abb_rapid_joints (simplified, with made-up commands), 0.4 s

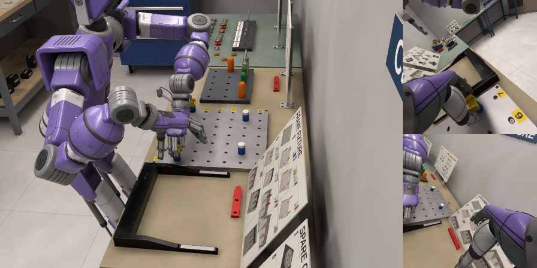R joints 20 59 36 114 90 -91 -20, 388 -383 243, 14 10 -98, 81 56 17, 96, tips 15 -12 123, 21 106 124, 4 106 125, -13 107 122. L joints 101 16 -109 113 67 -38 15, 309 -128 47, 0 0 -100, 1 100 0, 43, tips 15 -17 125, 24 -76 125, 6 -76 126, -10 -41 65. Torso joints 495. Base. Camera 626 -1335 924, -15 82 -55, 99 15 -6
T_ROB_R: MoveAbsJ [19.6,59.0,35.5,114.0,90.0,-90.8,-20.2], v10, fine, tool0;
T_ROB_R: g_MoveTo 96.0;
T_ROB_R: Set_thumb [15.0,-12.1,123.0];
T_ROB_R: Set_index [21.1,105.8,124.2];
T_ROB_R: Set_middle [4.0,106.4,125.3];
T_ROB_R: Set_ring [-12.5,106.8,121.6];
T_ROB_L: MoveAbsJ [101.4,15.9,-108.6,113.0,67.3,-37.8,14.9], v10, fine, tool0;
T_ROB_L: g_MoveTo 43.5;
T_ROB_L: Set_thumb [14.9,-17.5,124.6];
T_ROB_L: Set_index [23.9,-75.6,125.3];
T_ROB_L: Set_middle [5.8,-76.3,125.5];
T_ROB_L: Set_ring [-10.0,-40.6,65.3];
Set_torso [495.2];
Set_base [0.0,0.0,0.0];

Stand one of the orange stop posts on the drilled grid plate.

T_ROB_R: MoveAbsJ [19.6,59.1,35.5,114.1,89.9,-90.8,-20.1], v10, fine, tool0;
T_ROB_R: Set_thumb [14.9,-12.0,123.1];
T_ROB_R: Set_index [21.1,105.6,124.3];
T_ROB_R: Set_middle [3.9,106.3,125.3];
T_ROB_R: Set_ring [-12.6,106.7,121.6];
T_ROB_L: MoveAbsJ [105.0,21.0,-106.4,117.3,70.9,-39.5,14.8], v100, fine, tool0;
T_ROB_L: Set_thumb [14.7,-17.6,124.6];
T_ROB_L: Set_index [23.9,-76.3,125.4];
T_ROB_L: Set_middle [5.7,-76.4,125.5];
T_ROB_L: Set_ring [-10.0,-40.5,65.8];
Set_base [-0.1,0.1,0.0];
